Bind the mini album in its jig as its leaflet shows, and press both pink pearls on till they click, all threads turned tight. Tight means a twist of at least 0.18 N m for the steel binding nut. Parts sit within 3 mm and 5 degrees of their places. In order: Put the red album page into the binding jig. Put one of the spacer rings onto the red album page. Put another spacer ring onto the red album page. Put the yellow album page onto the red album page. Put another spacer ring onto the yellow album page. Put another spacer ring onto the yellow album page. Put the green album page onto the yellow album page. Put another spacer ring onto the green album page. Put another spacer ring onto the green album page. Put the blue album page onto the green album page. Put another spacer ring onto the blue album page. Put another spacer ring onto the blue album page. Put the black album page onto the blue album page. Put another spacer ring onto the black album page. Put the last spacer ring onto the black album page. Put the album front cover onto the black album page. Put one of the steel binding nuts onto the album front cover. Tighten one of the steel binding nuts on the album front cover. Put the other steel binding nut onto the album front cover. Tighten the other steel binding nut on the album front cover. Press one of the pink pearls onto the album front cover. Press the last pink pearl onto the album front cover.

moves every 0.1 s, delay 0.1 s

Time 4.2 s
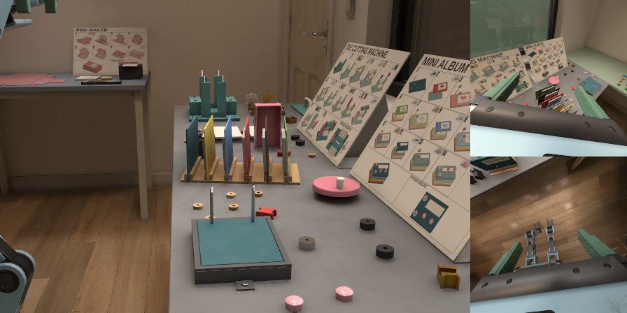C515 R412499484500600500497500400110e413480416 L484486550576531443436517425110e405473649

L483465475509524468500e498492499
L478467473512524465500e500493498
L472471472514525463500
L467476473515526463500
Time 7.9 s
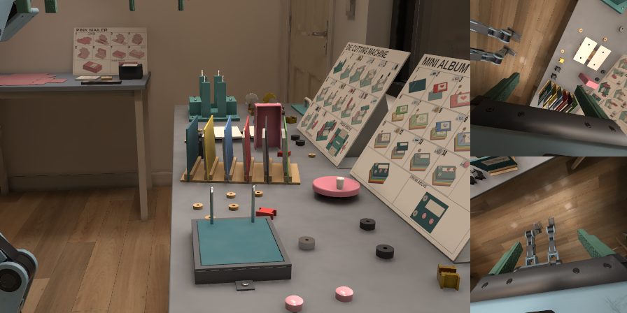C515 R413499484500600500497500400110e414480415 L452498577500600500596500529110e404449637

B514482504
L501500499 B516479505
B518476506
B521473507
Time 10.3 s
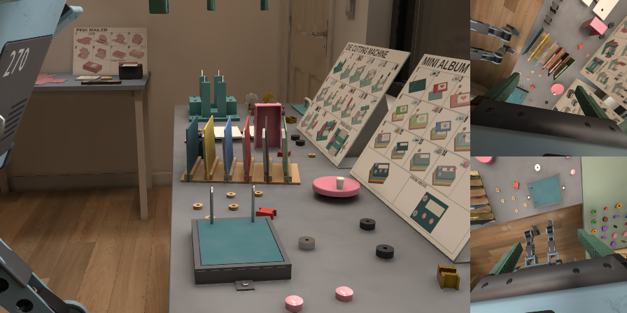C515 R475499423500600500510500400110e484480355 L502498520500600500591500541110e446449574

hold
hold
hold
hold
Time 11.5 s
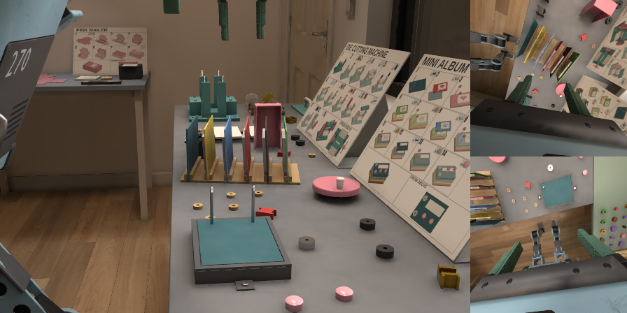C515 R476499442499600500510500400110e488465368 L504515516502600501597497524057e451456574

R504500561e504491558 L504553488500516498500
R504500559e500493556 L504551489500515498500
R502500548 L503541491500512498500
R501501534501500499500 L502529493500509499500
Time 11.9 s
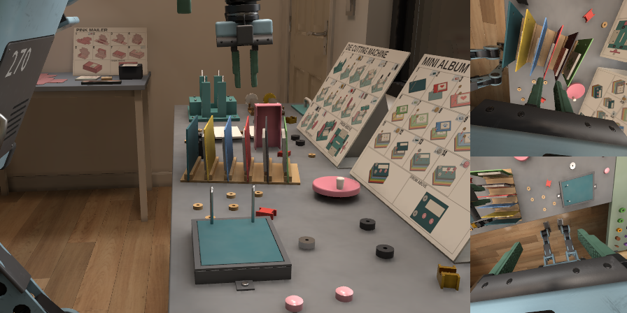C515 R478499468499600499510499400110e489459393 L505539511505600500600495501022e458465571

R500500518 L501515496
hold
hold
hold
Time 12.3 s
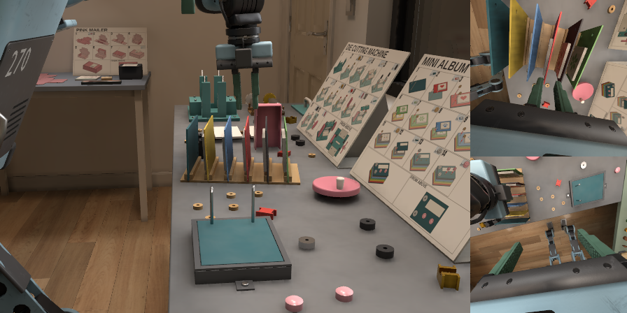C515 R478499477500600500510500400110e489459402 L506547509506600500600494493022e461469570

hold
L500514501500500498500
L499528502500501496500
L500530502499501497500
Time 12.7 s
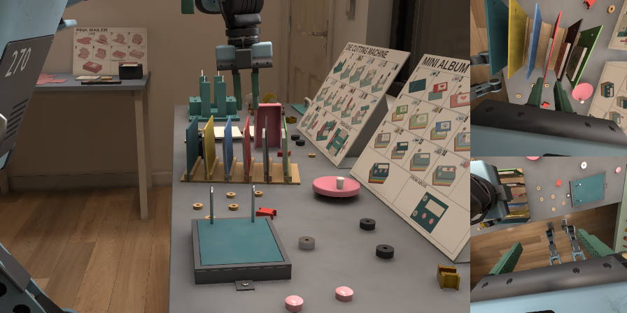C515 R478499477500600500510500400110e489459402 L506549510507600500599493493022e461470570

L502523501
L502513500
L500504500
L500500500e501497498
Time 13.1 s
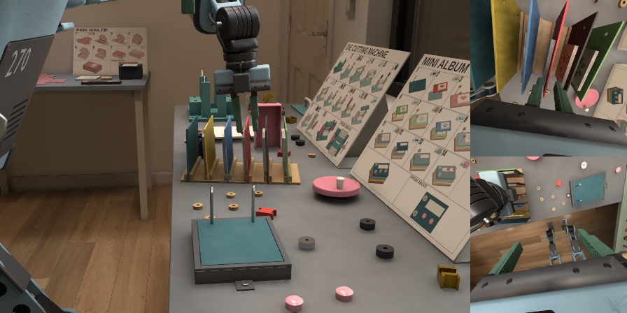C515 R478499477500600500510500400110e489459402 L506559510510600499599490492022e462476571

hold
hold
L500500500500500500478
hold
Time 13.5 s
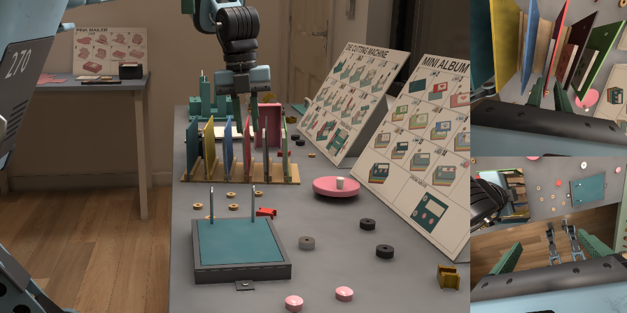C515 R478499477500600500510500400110e489459402 L506559510510600499599490492022e462475570

R500500500
hold
hold
hold
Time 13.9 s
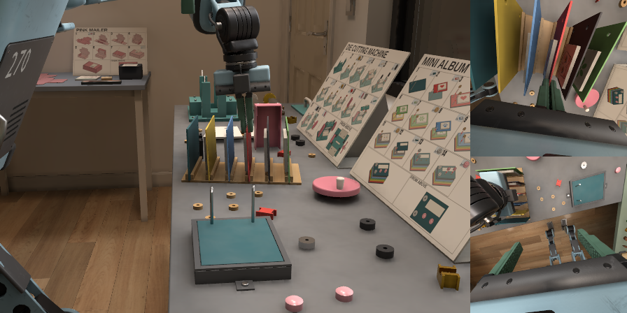C515 R478499477500600500510500400110e489459402 L506559510509600499599491492002e462475570

hold
hold
hold
hold
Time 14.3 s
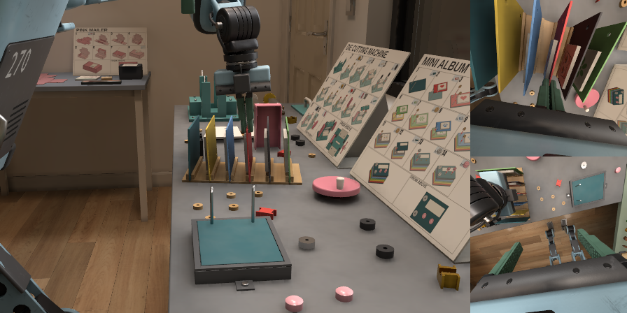C515 R478499477500600500510500400110e489459402 L506559510509600499599491492002e462475570

hold
hold
R500500500500500500480 L500484500
L500467500
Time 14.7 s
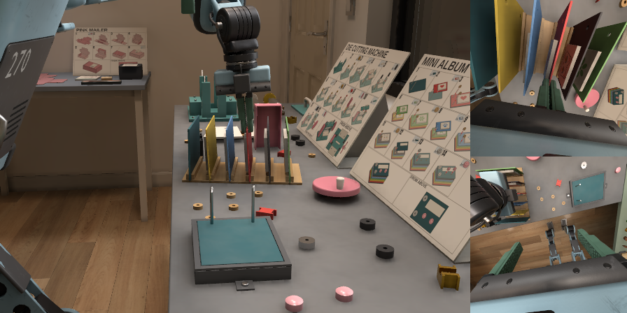C515 R478499477500600500510500400110e489459402 L506559510509600499599491492002e462475570

L501451500
R500500500 L500444500e490472501
L500438500502500499500e490469498
L500440499501499500500e490473498
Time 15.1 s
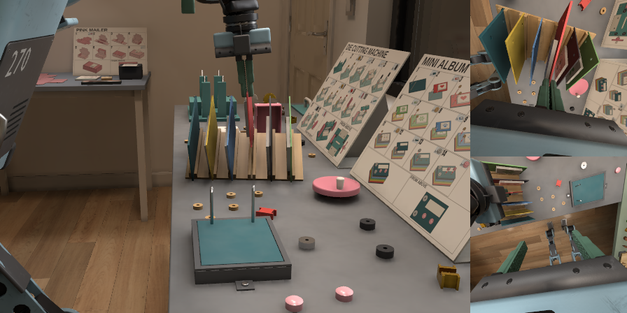C515 R478499477500600500510500400090e489459402 L506537510510600498599490492002e458467572

R501500497500501500500 L498448495497497505500e495482496
R502499495500503500500 L498457491494494510500e500487493
R503500492500504500500 L499476485490490515500e507497491
R504501489500505500500 L499493481488488518500e513506489
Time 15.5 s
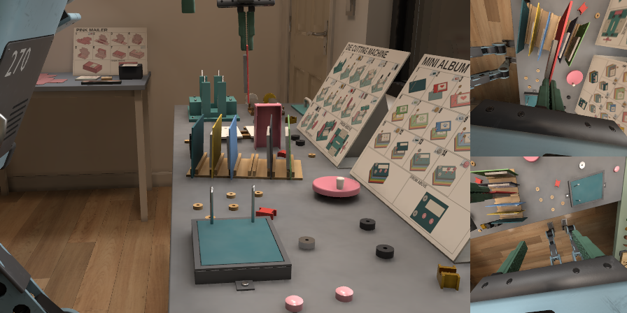C515 R479499476500600500507500400090e489459401 L505516507500600493600500499002e455457571

R504500488500506500500 L499500480487487520500
R504500489500506500500 L498500479486486520500
R504500489500506500500 L498500479486486520500
R503500489500506500500 L499499479486486520500
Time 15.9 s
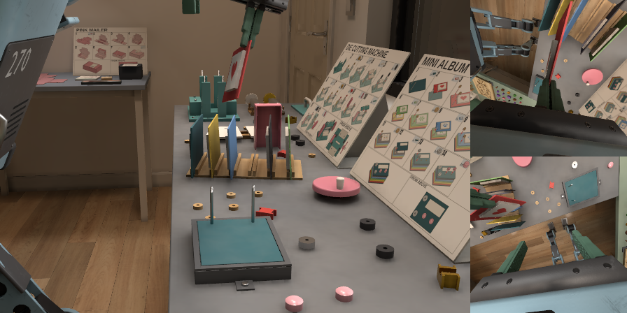C515 R481499471500600500498500400090e489459396 L505515498475592471594531516002e461462566

R504500488500505500500 L500498479486486520500
R504500488500505500500 L500498479486487520500
R504500489500506501500 L500498479486487520500
R503500489499506501500 L501497480486486520500e505518499
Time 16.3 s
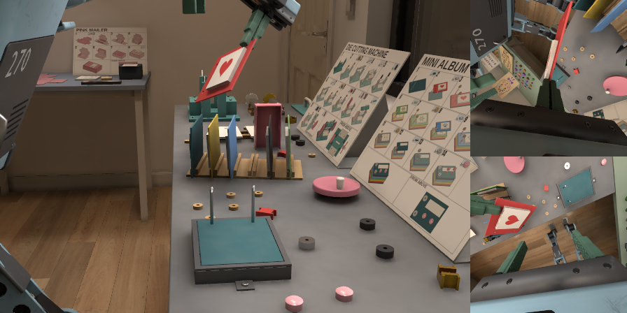C515 R482499466500600501490501401090e489459390 L504514489457573447575562524002e466470564

R503500489499506500500 L502496480486486520500
R504500489500506500500 L502496480487487520500
R504500489500506500500 L502496480487487520500
R504500489500505500500 L503496480486486520500
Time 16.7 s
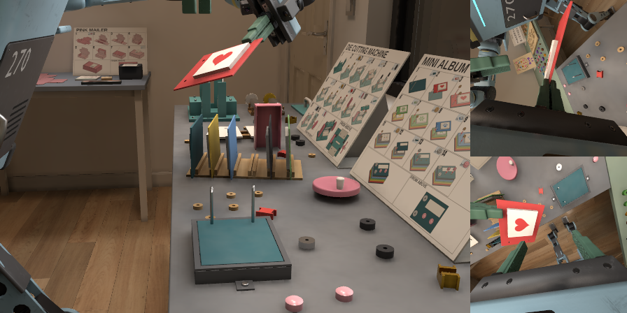C515 R484499461500600500481500402090e489460386 L505512480452546425547586522002e468479564

R504500489500505500500 L504496481486486520500
R504500490500506500500 L504496482486486519500
R506501495500506500500 L505496482486487519500
R508502503500505500500 L505496484487488518500e496519504
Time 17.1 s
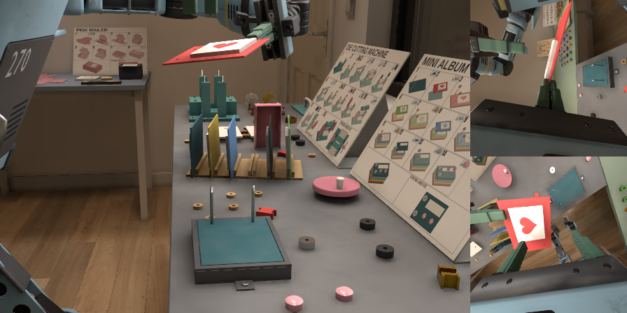C515 R486499456500600500472500404090e489460381 L507510472460515409515598510002e467490566

R509503514500503500500 L503498490492492512500
R508503521e501497520 L501499497
R504502515
L500500500500500500500
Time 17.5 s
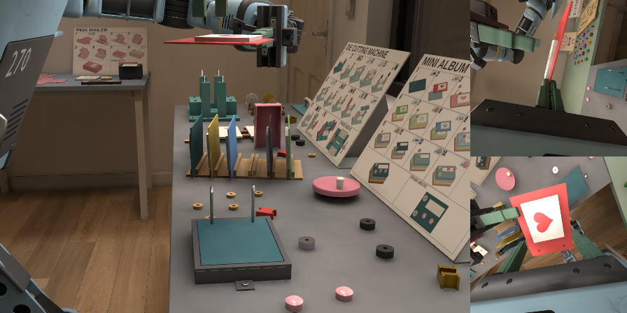C515 R489500462499600500469500405090e489460385 L508509468468501405500600501002e466495567

hold
hold
hold
R500500501
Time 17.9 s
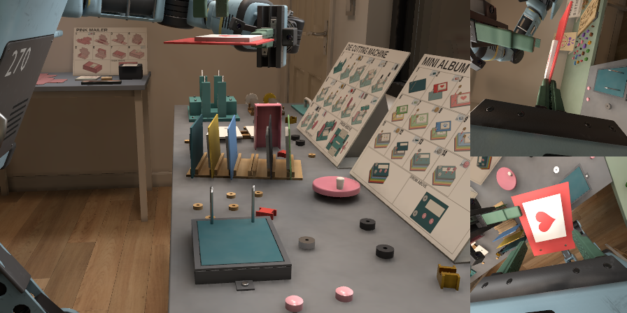C515 R489500462500600500469500405090e489460386 L508510468468501405500600501002e466495567

hold
hold
R499510499
R498520499500500499500
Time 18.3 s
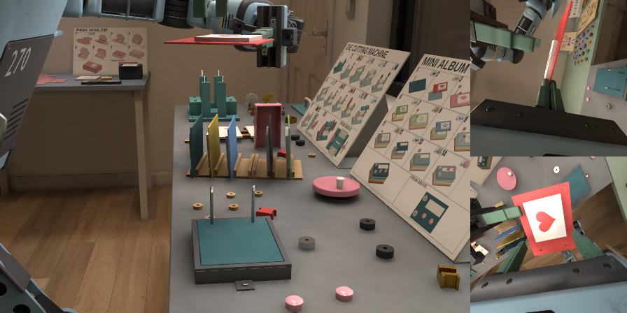C515 R489501463500600500469500405090e489460387 L508510468468501405500600501002e466495567

R498521499
R499517500
R500510500
R500503500
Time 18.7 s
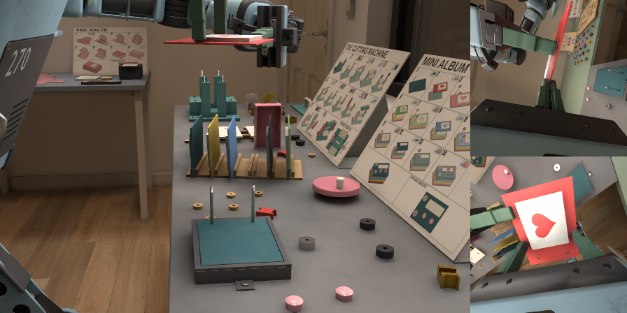C515 R488509462500600500469500405090e491464386 L508510468468501405500600501002e466495567

hold
hold
R500500500500500500460
R500500500500500500460
R500500500500500500460
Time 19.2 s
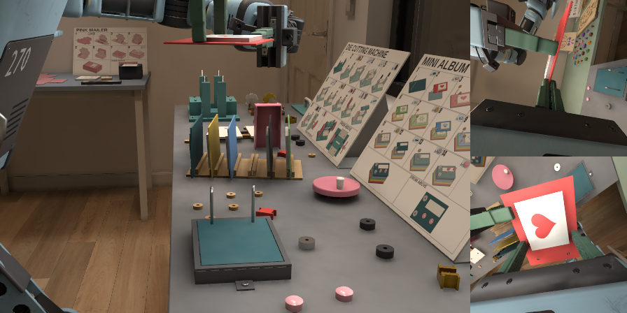C515 R488509462501600500469501405081e491464385 L508510468468501405500600501002e466495567

R500500500500500500460
R500500500500500500490
R500500500500500500490
R500500500500500500490
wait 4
L500500500500500500520
hold
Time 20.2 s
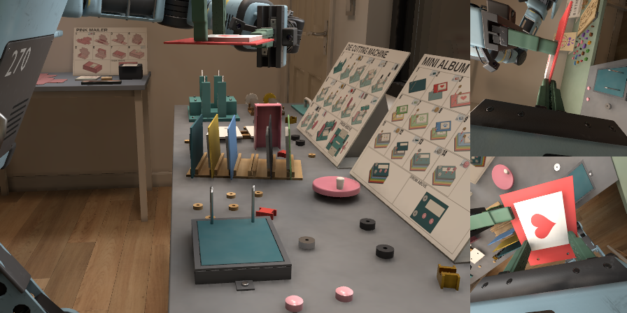C515 R488509462500600500469501405073e491464385 L508510468468501405500600501003e466495567

hold
hold
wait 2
L502500508
L507500522
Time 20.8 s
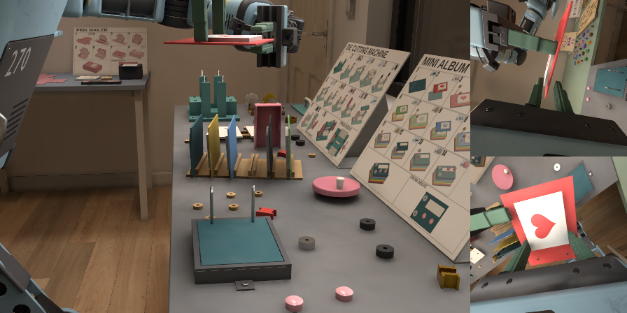C515 R488509462500600500469501405073e491464385 L508510468468501405500600501022e466495567

R501502499500502500500 L511500537502499500500
R502506496500504500500 L514500548505498499500
R504512490500508500500 L514499554511496498500
R506519483500513500500 L513500557518494498500
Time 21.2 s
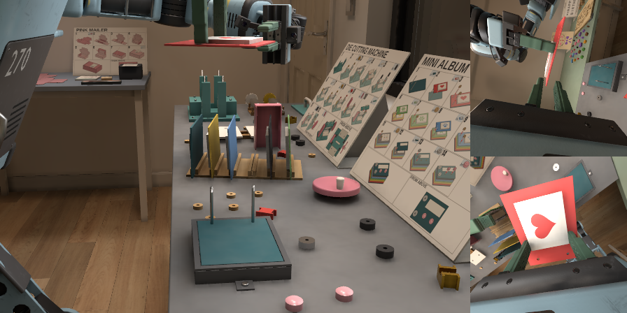C515 R489510462500600500466501406073e491465385 L512510483470504405501600504022e463494571

R507524480500516500500 L511500558522493497500e482469518
R507526479500517500500 L511500558524492496500
R507526479500517500500 L511499559524492496500
R507525479500517500500e497508477 L511500560524492497500
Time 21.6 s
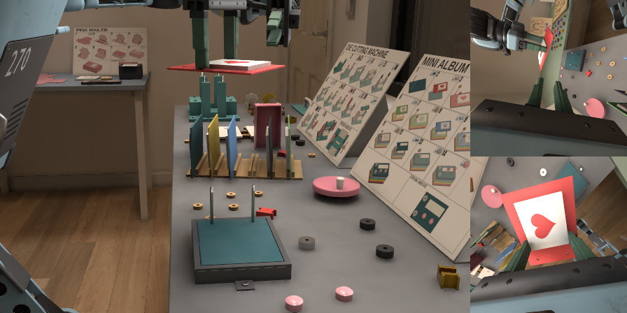C515 R492520454500600500446500416073e491470376 L518510508481534408503594534022e455482579

R507526479500517500500e497510480 L512500561524492497500
R508525479500517500500e497513481 L512499561524492497500
R508526479500517500500e496513479 L511499561524492497500
R507525479500517500500 L511498561524493496500
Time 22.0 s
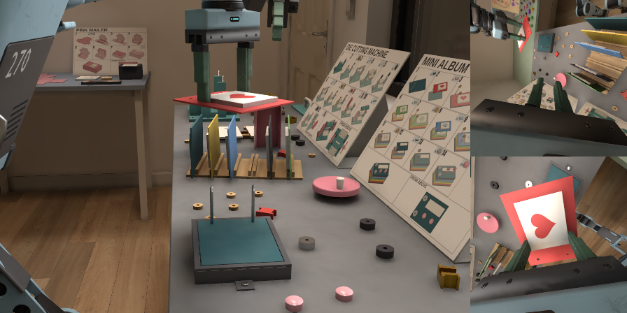C515 R495532445500600500426500433073e490475367 L523510535494565424501576565022e450473582

R507526479500517500500 L511499562524493497500
R507526479500517500500 L511498562524492497500e501483494
R507526479500517500500 L511497562524492496500
R507526479500517500500 L511496562525492496500
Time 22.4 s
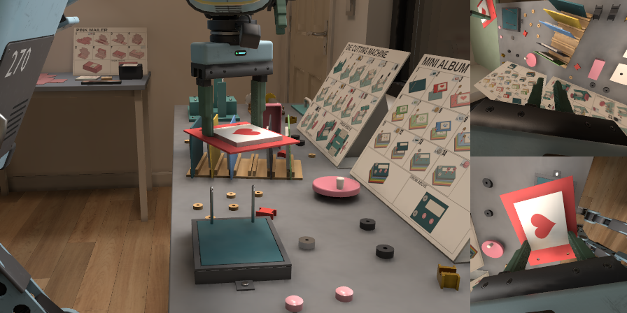C515 R498543435500600500411500454073e487481359 L528509562505587452495549587022e449466581

R508525480500517499500 L511496562524492497500
R508525480500517499500 L511496562524493497500
R506522482500515500500 L510496554521494497500
R504516486500511500500 L508496540516495497500
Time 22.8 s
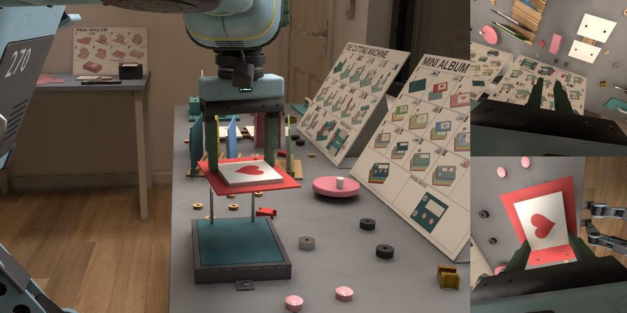C515 R501554427501600500402501479073e484487352 L533507589514598486486516598022e451462577

R503510492500506500500 L505498525511497499500
L503500510
R500500499
hold
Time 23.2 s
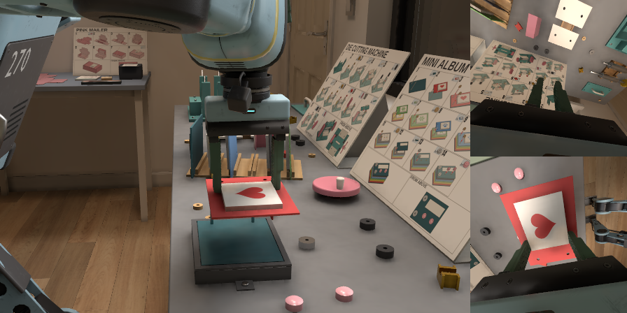C515 R503559423500600500400500490073e483490349 L535506601516599503481500598022e454462574

hold
hold
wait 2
R496502507
R492505514500500501500e507499513
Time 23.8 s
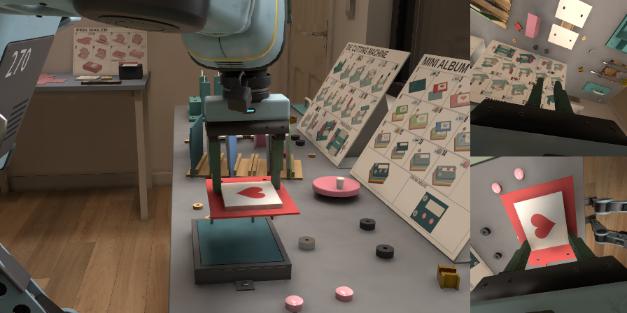C515 R502559422500600500401500490073e482490349 L535506601516599503481500598022e454462574

R491506516
R493505514
R495505508
R498505503 L500500500
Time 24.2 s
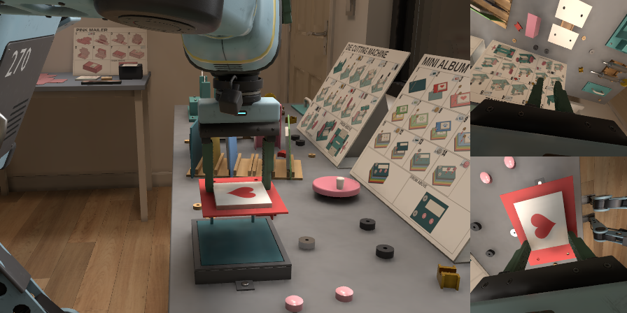C515 R499561428500600500401500490073e485490354 L535506601516599503481500598022e454462575

R500506500
R500507500
R500512500
R500519500
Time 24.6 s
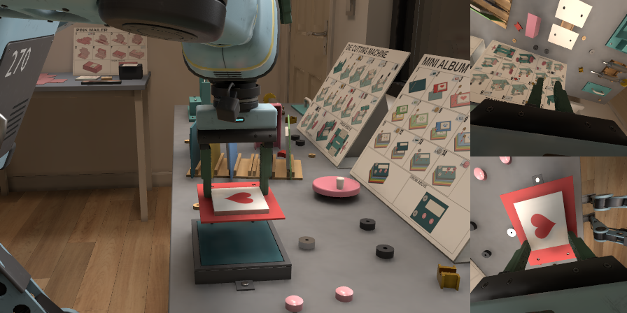C515 R499564429499600500401500490073e486492355 L535506601516599503481500598022e454462574

R500525499499500500500
R500533499
R501524501
R500516500
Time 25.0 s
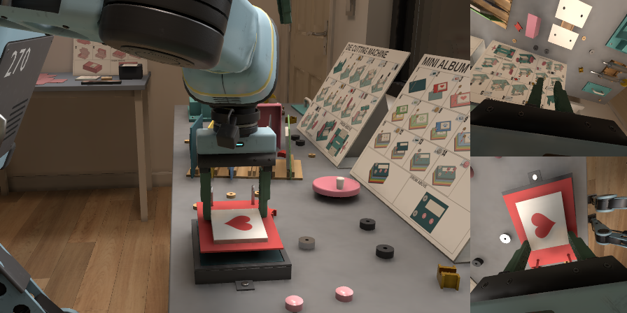C515 R499574429499600500401499490073e486497356 L535506601516599503481500598022e454462574

R499509499
hold
R500503500
hold
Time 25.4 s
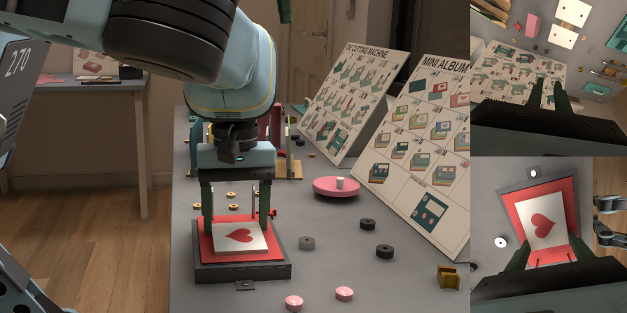C515 R499578429500600499401499490073e486499357 L535506602516599503481500598022e454462575

R500500500500500500500
hold
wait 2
R500499500500500500514 L500500500500500499512
hold
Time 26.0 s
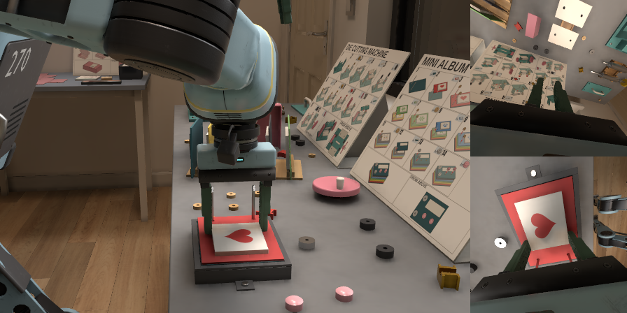C515 R499578429500600498401499490073e486499358 L535506601516599503481500598022e454462574

L500500500500500500500
hold
hold
hold
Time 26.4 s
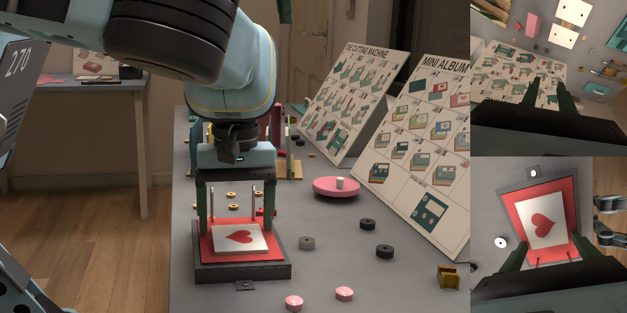C515 R499578429500600498401499490087e486499358 L535506601517599503481500598034e454462575

R500499500
R500489500501500500500
R500474500502500500500
R500458500
R500447501
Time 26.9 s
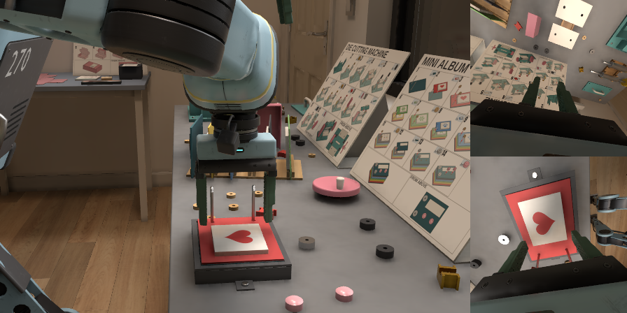C515 R499572429500600500401500490087e486497356 L535506601517599503481500598034e454462575

R500442501e499469496 L500500501
R500442501e499468499
R500442501e498470500
R500442500500501501500e497472501
